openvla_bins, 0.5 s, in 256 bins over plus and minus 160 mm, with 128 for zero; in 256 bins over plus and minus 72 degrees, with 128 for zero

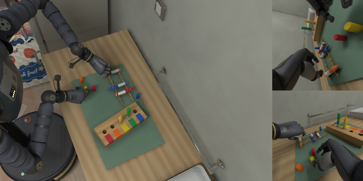R -293 -8 1356, 11 -28 95, 97 25 -4, 16, tips 15 25 125, 15 69 126, 7 44 74, -10 40 66, -21 40 59. L -163 -113 1418, 52 11 85, -54 -73 42, 17, tips 15 -25 124, 15 -69 126, 7 -43 74, -10 -40 66, -22 -39 59. Base. Camera 1302, 9 -46 -88

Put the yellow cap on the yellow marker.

128 128 128 128 128 128 41 128 128 128 128 128 128 128 128 128 128 128 128 128 128 128 127 120 144 136 134 136 44 128 128 128 128 128 128 128 128 128 128 128 128 128 128 128 128 128 128
